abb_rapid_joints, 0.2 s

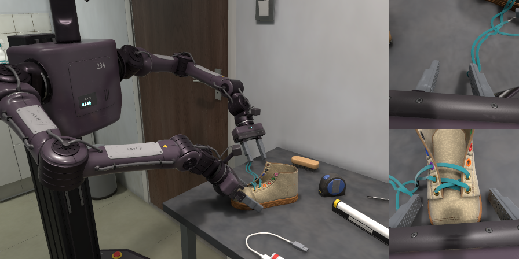R joints 66 17 -88 81 -28 -31 -93, 605 115 22, 57 48 -67, 64 -77 0, 107. L joints 34 79 -49 100 -40 4 -114, 541 343 39, 51 -39 -76, -61 -79 -1, 46. Torso joints 676. Base. Camera 888 -676 547, -48 81 -35, 87 50 -3
T_ROB_R: MoveAbsJ [65.5,17.2,-87.9,81.4,-27.6,-30.6,-93.1], vmax, fine, tool0;
T_ROB_R: g_MoveTo 107.1;
T_ROB_L: MoveAbsJ [34.3,79.3,-49.3,100.4,-39.9,4.2,-113.8], vmax, fine, tool0;
T_ROB_L: g_MoveTo 45.9;
Set_torso [676.0];
Set_base [0.0,0.0,0.0];

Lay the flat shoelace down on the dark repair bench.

T_ROB_R: MoveAbsJ [65.7,18.3,-87.5,83.2,-28.3,-31.1,-92.6], vmax, fine, tool0;
T_ROB_L: MoveAbsJ [34.5,80.1,-48.9,101.1,-40.3,4.5,-113.2], vmax, fine, tool0;
